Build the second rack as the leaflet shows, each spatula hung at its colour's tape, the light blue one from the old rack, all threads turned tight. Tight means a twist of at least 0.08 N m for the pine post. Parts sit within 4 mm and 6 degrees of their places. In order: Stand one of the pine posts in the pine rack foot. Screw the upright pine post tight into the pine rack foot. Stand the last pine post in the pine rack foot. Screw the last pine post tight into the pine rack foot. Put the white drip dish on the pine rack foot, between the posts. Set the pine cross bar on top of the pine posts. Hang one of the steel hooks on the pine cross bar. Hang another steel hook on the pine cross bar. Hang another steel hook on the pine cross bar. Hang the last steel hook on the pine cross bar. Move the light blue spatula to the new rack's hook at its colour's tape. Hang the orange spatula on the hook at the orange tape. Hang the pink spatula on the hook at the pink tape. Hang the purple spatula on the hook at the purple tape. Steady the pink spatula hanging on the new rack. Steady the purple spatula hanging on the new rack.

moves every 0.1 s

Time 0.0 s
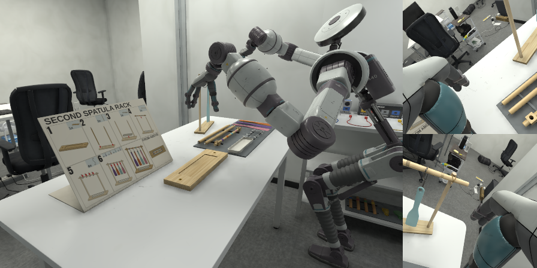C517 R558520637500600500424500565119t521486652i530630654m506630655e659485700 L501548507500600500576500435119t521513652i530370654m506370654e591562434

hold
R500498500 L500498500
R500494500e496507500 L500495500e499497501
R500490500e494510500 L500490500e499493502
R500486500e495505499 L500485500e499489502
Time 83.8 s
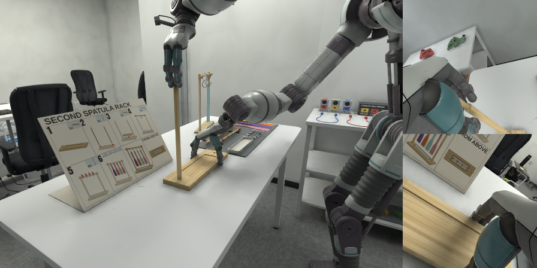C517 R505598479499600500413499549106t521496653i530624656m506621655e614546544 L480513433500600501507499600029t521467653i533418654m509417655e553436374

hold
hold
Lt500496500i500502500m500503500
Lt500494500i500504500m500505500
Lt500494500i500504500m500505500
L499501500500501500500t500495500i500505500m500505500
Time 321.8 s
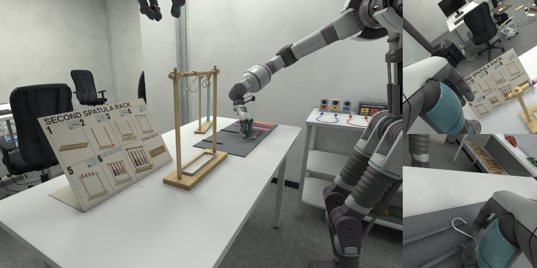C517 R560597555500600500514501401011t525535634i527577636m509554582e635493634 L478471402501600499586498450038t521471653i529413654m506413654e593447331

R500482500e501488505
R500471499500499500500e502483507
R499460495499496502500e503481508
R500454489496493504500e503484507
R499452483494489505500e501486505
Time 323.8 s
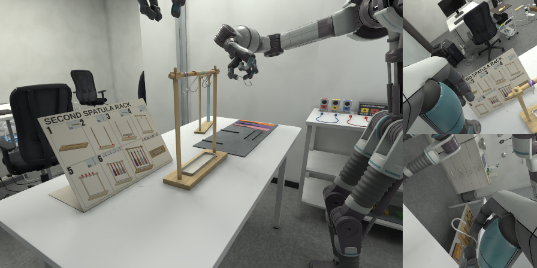C517 R539516497474578444586493450011t525535633i527577636m509556581e606479618 L478471402502600499586498450038t521471653i529413654m506413654e593446331

R477474461493489510500e470499469
R476475461493489510500e471498467
R475477461493489510500e471498465
R473478461494490511500e472497464
R472479463494490512500e473495463
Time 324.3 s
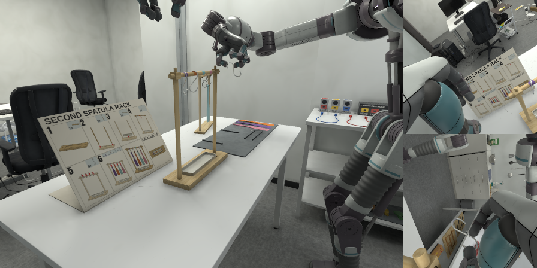C517 R525502475474566429595505469011t525535633i527577636m509556581e590478599 L478471401502600499586498450038t521471653i529413654m506413654e593446331

R469478465494490513500e475492462
R469484473496492511500
R470496486498496508500
R474506499499499505500
R479512507
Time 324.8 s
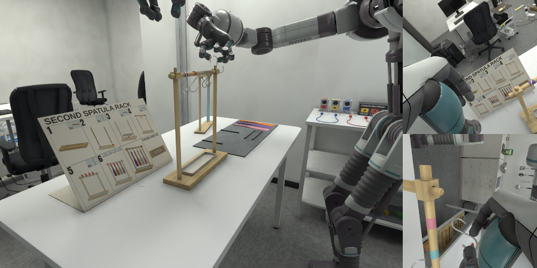C517 R510498466473557423596518479011t525535633i527577636m509556581e580476583 L478471401502600499586498450038t521471653i529413654m506413654e593446331

R486511508e499500497
R494506505
R499501501
hold
hold
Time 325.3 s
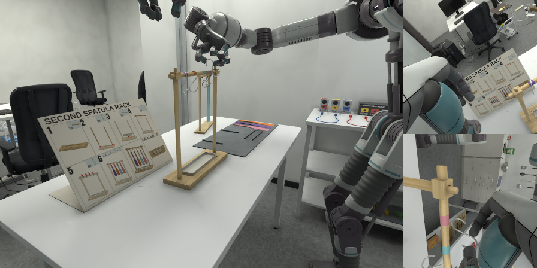C517 R507501467472557423596518479011t525535633i527577636m509556581e580476582 L478471401501600499586498450038t521471653i529413654m506413654e593446331

R495503502500500501500
R491506504
R490508504
R491507503
R493507503
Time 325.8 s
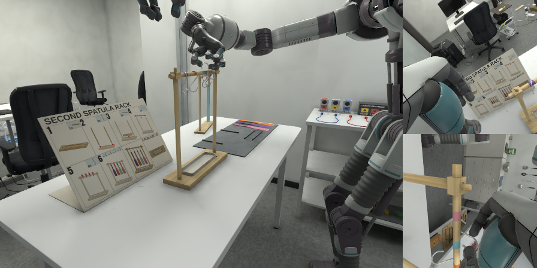C517 R503504469472557423596519479011t525535633i527577636m509556581e579477580 L478471402501600499586498450038t521471653i529413654m506413654e593446331

R496508502
R498508501
R498508501
R498507501
R499507501t499502499i500495497
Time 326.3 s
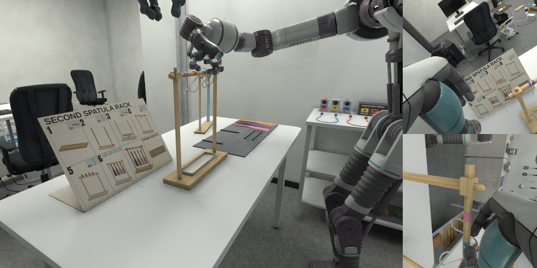C517 R502508470472557423596519479011t525535633i527577636m509556581e579479579 L478471402501600499586498450038t521471653i529413654m506413654e593446331

R499507501
R498507501e499499500
R499505500
hold
hold
hold
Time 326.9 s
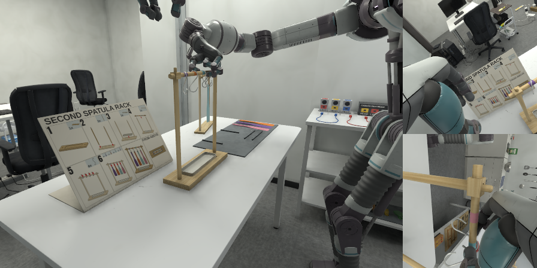C517 R501510470472557423596519479011t524535634i526577636m509556581e579479579 L478471401501600499586498450038t521471653i529413654m506413654e593446331

Rt500501499i500498499
Rt501500500i500499500
Rt500499500i500501500
hold
Rt500498500i500502500
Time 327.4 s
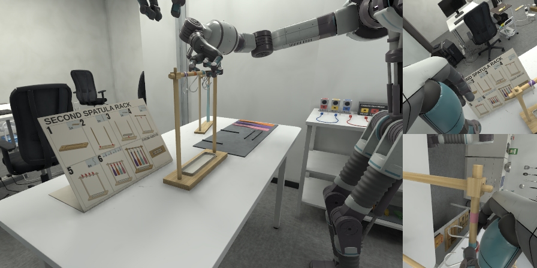C517 R501510470472557423596519479013t524534634i526578636m509556581e579479579 L478471401501600499586498450038t521471653i529413654m506413654e593446331

Rt500497500i500504500m500500502
Rt500495500i499507500m500499505
Rt500494500i499508499m500499508
Rt500497500m500499508
Rm500500506
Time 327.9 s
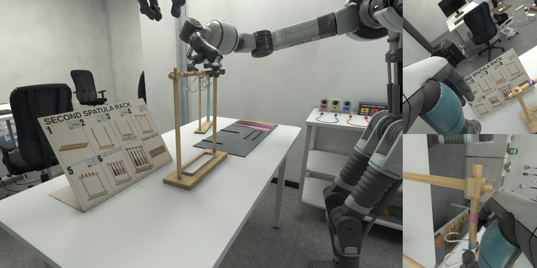C517 R501510470472557423596519479023t524528634i525587635m509554590e579479579 L478471401501600499586498450038t521471653i529413654m506413654e593446331

Rt500501499i500501500m500500504
Rt500501500
R501499502t500501500
R502496505
R502495507
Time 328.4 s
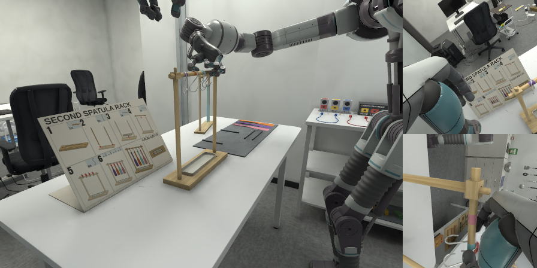C517 R502509472472557423596519479022t524529633i525588635m509554592e580479580 L478471401501600499586498450038t521471653i529413654m506413654e593446331

R502494508
R503494507
R503494507
R502496506
hold
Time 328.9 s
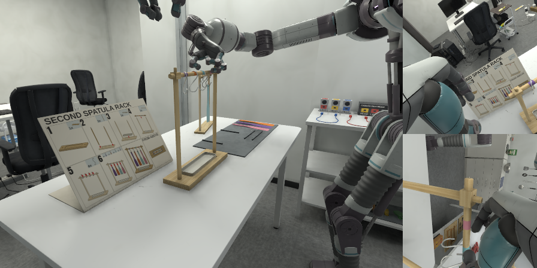C517 R503507475472557423596519479022t524529633i525588635m509554592e581478583 L478471401501600499586498450038t521471653i529413654m506413654e593446331

hold
hold
hold
hold
hold
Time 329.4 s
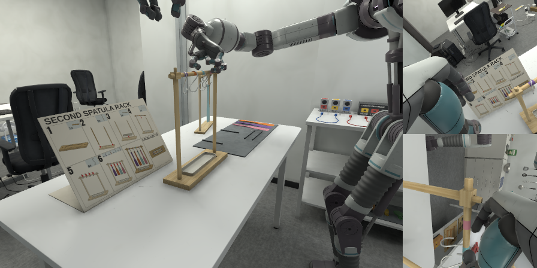C517 R503507475472557423596519479022t524529633i525588635m509554592e581478583 L478471401501600499586498450038t521471653i529413654m506413654e593446331

hold
hold
hold
hold
hold
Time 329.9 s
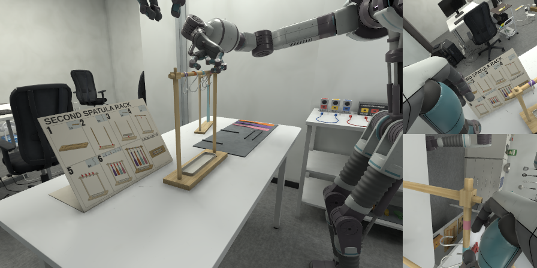C517 R503507475472557423596519479022t524529633i525588635m509554592e581478583 L478471401501600499586498450038t521471653i529413654m506413654e593446331

hold
hold
hold
hold
hold
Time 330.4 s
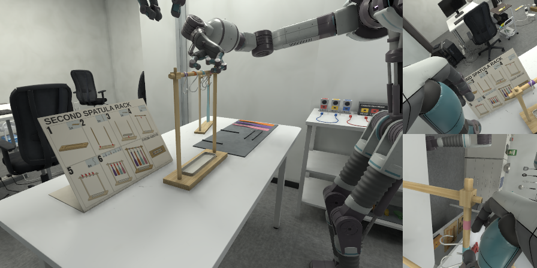C517 R503507475472557423596519479022t524529633i525588635m509554592e581478583 L478471401501600499586498450038t521471653i529413654m506413654e593446331

hold
hold
hold
hold
hold
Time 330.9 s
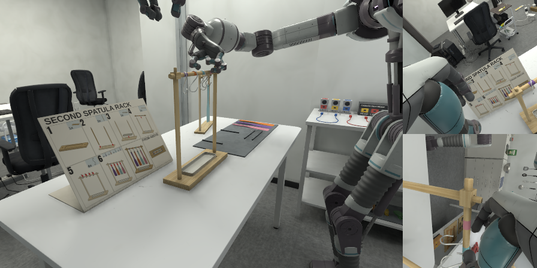C517 R503507475472557423596519479022t524529633i525588635m509554592e581478583 L478471401501600499586498450038t521471653i529413654m506413654e593446331

hold
R503490510
R508479521e507490520
R515473529501504499500e514488532
R522476530501508498500e521491540
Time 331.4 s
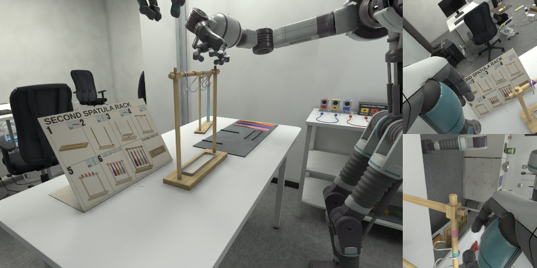C517 R507498484469558425595518475022t524529633i525588635m509554593e584475591 L478471401501600499586498450038t521471653i529413654m506413654e593446331

R526481527501513498500e527495544
R527487523501516497500e530496544
R525491522502517496500
R521496522503517495500
R518503523504517493500
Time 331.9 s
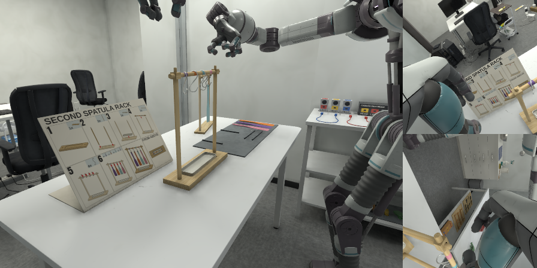C517 R519493498451564441584515447022t524529633i525588635m509554592e600472614 L478471401501600499586498450038t521471653i529413654m506413654e593446331

R517512525504516491500e524492526
R516519526505514489500
R515524526506513488500
R515526523505513488500
R514526521505513488500
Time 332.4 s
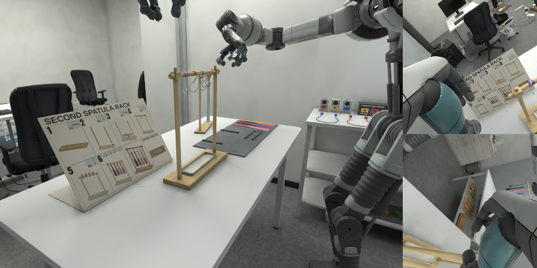C517 R528505512452579461568505427022t524529633i525588635m509554593e611469625 L478471402502600499586498450038t521471653i529413654m506413654e593446331

R514526520505514488500e515495513
R514527520505515489500
R515525519505515489500
R513522517504514490500
R507513510502509494500
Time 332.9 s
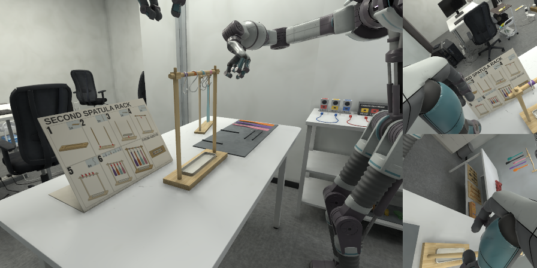C517 R535519523461590479547500412022t524529633i525588635m509554593e620468632 L478470402501600499586498450038t521471653i529413654m506413654e593446331

hold
R500500500
hold
R501501501500501500500
R506509507501507497500
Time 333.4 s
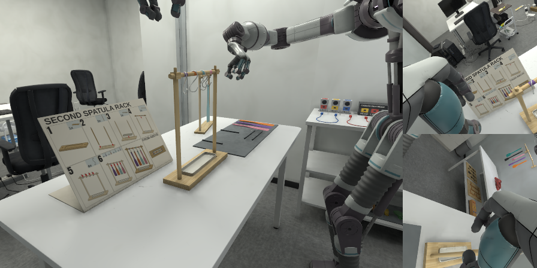C517 R536520523461590481544500410022t524529633i525588635m509554593e621468633 L478471401501600499586498450038t521471653i529413654m506413654e593446331

R511518514503513493500e512496509
R513522517503516491500e515496510
R512521517502517492500e516497510
R513521517502517492500
R513521517501517492500
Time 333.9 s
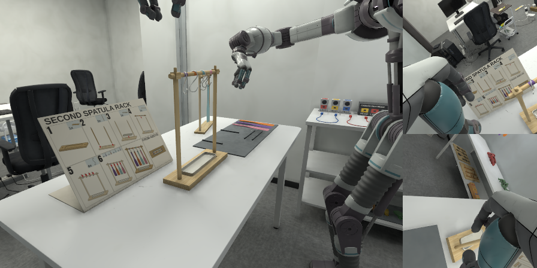C517 R543532533473596495515500401022t524529633i525588635m509554593e629467638 L478471401502600499586498450038t521471653i529413654m506413654e593446331

R512519516501517493500
R511517515501517493500
R511517514500518493500
R511516514500518494500
R511515514500518494500e515497507
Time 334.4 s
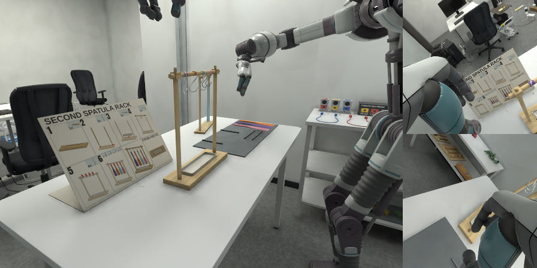C517 R550541541485599503481500402022t524529633i525588635m509554593e638468642 L478471401501600499586498450038t521471653i529413654m506413654e593446331

R510515513500517494500
R509514513500517494500
R510514513500518494500
R510513513499518494500
R510514512499518495500
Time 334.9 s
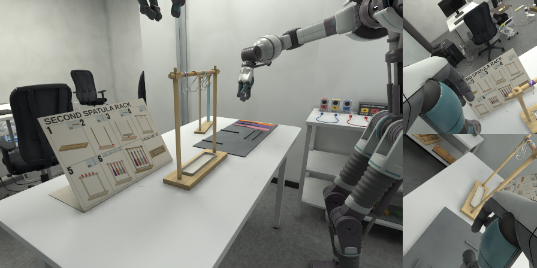C517 R556549549498600505450503413022t524529633i525588635m509554593e646468646 L478471401501600499586498450038t521471653i529413654m506413654e593447331

R509513513499518495500
R509512512499518495500
R509512512499518495500
R509512512499518495500e513501504
R509511512499518496500e513501503
